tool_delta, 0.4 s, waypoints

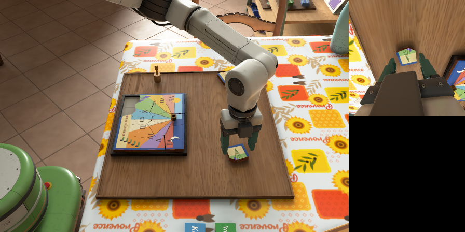R 141 712 646, 0 100 0, -99 0 -15, 64. Base. Camera 759, -3 68 74, 100 4 0

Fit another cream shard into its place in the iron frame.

R500500518500500499500 B500500500
